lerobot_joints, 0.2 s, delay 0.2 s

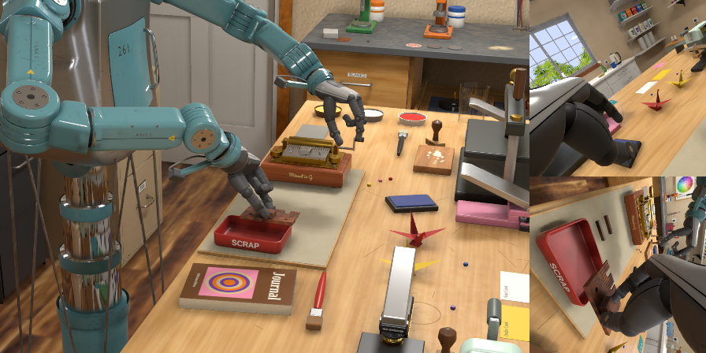R joints 37 61 -50 104 80 -40 -74, 490 -262 106, 57 -6 -82, 2 100 -6, 8, tips 16 30 124, 16 62 126, 7 45 63. L joints 61 37 -77 91 27 -26 58, 586 73 145, 28 -39 -87, -84 33 -42, 21, tips 15 -22 124, 15 -72 126, 6 -44 74. Torso joints 425. Base. Camera 843 -1717 755, -22 90 -36, 97 25 2
{"right_j1.pos": 37.4, "right_j2.pos": 60.8, "right_j3.pos": -50.3, "right_j4.pos": 104.0, "right_j5.pos": 80.0, "right_j6.pos": -40.3, "right_j7.pos": -74.2, "right_grip.pos": 8, "right_thumb_x.pos": 16.2, "right_thumb_y.pos": 30.4, "right_thumb_z.pos": 124.3, "right_index_x.pos": 16.3, "right_index_y.pos": 61.8, "right_index_z.pos": 125.8, "right_middle_x.pos": 6.6, "right_middle_y.pos": 45.0, "right_middle_z.pos": 63.1, "left_j1.pos": 60.6, "left_j2.pos": 36.8, "left_j3.pos": -76.6, "left_j4.pos": 90.6, "left_j5.pos": 26.8, "left_j6.pos": -25.9, "left_j7.pos": 58.1, "left_grip.pos": 22, "left_thumb_x.pos": 15.1, "left_thumb_y.pos": -21.8, "left_thumb_z.pos": 124.0, "left_index_x.pos": 15.4, "left_index_y.pos": -72.0, "left_index_z.pos": 125.6, "left_middle_x.pos": 6.5, "left_middle_y.pos": -43.8, "left_middle_z.pos": 74.3, "t1.pos": 424.6, "forward.pos": 0.0, "left.pos": 0.0, "turn_left.pos": 0.0}

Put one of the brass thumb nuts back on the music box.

{"right_j1.pos": 37.4, "right_j2.pos": 60.9, "right_j3.pos": -50.3, "right_j4.pos": 104.0, "right_j5.pos": 80.1, "right_j6.pos": -40.2, "right_j7.pos": -74.3, "right_grip.pos": 0, "right_thumb_x.pos": 18.1, "right_thumb_y.pos": 45.4, "right_thumb_z.pos": 119.4, "right_index_x.pos": 18.3, "right_index_y.pos": 45.7, "right_index_z.pos": 120.4, "right_middle_x.pos": 6.6, "right_middle_y.pos": 45.0, "right_middle_z.pos": 63.0, "left_j1.pos": 88.0, "left_j2.pos": 34.8, "left_j3.pos": -114.6, "left_j4.pos": 83.5, "left_j5.pos": 60.4, "left_j6.pos": -4.4, "left_j7.pos": 40.1, "left_grip.pos": 22, "left_thumb_x.pos": 15.3, "left_thumb_y.pos": -22.4, "left_thumb_z.pos": 124.1, "left_index_x.pos": 15.4, "left_index_y.pos": -71.7, "left_index_z.pos": 124.9, "left_middle_x.pos": 6.4, "left_middle_y.pos": -43.9, "left_middle_z.pos": 74.5, "t1.pos": 424.9, "forward.pos": -0.1, "left.pos": 0.1, "turn_left.pos": 0.0}
